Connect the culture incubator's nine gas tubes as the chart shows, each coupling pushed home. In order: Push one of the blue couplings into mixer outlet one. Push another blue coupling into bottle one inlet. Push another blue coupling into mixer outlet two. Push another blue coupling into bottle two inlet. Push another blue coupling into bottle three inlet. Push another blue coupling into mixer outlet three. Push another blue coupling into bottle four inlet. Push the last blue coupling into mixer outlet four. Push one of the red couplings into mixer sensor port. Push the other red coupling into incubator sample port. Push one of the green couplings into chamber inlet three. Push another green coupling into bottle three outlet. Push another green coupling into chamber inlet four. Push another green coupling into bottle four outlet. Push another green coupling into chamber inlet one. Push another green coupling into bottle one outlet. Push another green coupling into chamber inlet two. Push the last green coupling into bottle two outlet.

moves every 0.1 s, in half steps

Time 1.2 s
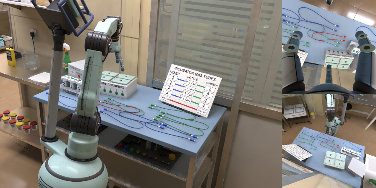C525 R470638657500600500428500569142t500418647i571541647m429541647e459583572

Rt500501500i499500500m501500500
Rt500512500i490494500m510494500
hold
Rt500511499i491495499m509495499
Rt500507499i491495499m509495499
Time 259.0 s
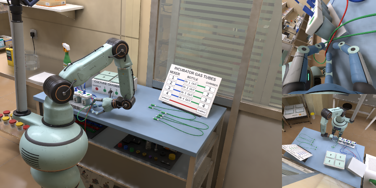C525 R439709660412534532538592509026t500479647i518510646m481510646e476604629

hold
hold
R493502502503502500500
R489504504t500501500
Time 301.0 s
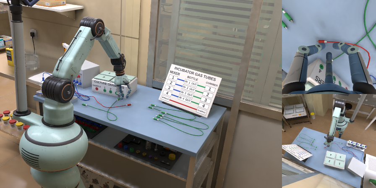C525 R487701684519598493402519502022t500481646i517509646m484510646e443579635

R518528507508456494500t500503499i496498498m504497498
R513526506508460494500t500499501i501501501m499501501
R510522503507466495500t500503499i496498499m503498499
R507518501505474497500t500499501i502501501m498501501
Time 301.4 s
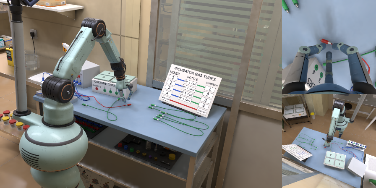C525 R490706685523597504406524476018t500483646i514508646m486508646e445580635

R506514502505482497500i500500501m500500501
R504510501503488497500t500499501
R502504501501494498500
R500502500
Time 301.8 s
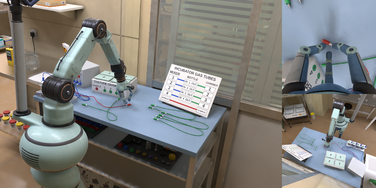C525 R491708686524597508409526469020t500482647i515509647m485509647e446580635

hold
hold
hold
R503502500500496500500
R506506502500492500500
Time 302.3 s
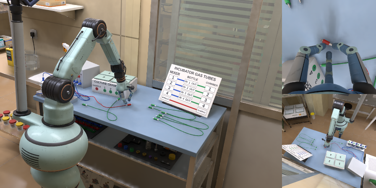C525 R491708686524597508409526468019t500482647i515509647m485509647e446581635

R509510502500490500500
R509510502500490500500
R507508501500490500500
R506508502500490500500
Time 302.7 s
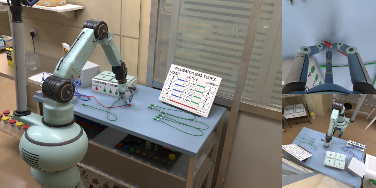C525 R493710686524597510412526461019t500482647i515509647m485509647e448582636

R507508504502490501500
R509508502502490501500
R506508499501492498500
R500508500
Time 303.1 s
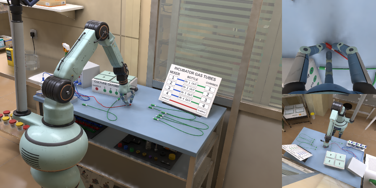C525 R494712687523597512415526455019t500482647i515509647m485509647e449583636

R500508500
R500506500
R500506500
R500506500
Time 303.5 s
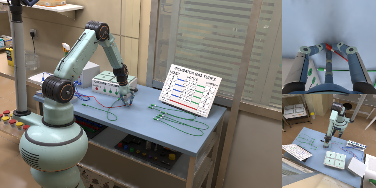C525 R494714687523597512415526455019t500482647i515509647m485509647e450584636

R500506500
R500500500
hold
hold
hold
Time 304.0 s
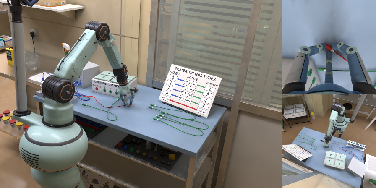C525 R494714687523596512415526455019t500482647i515509647m485509647e450584636

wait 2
R500504500t500499500
R500508500
hold
R502506501499500502500t500499500
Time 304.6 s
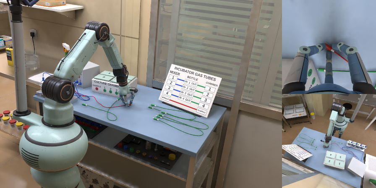C525 R494714687523596513415527455019t500482646i515509647m485509647e450584637

hold
R503506503
R503506503
R504506501t500499501
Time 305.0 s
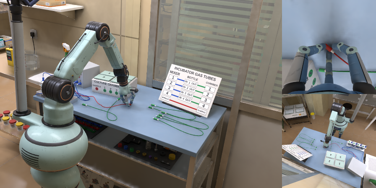C525 R495714687523597512415526455019t500482646i515509647m485509647e450585637

hold
hold
Rt500500501
hold
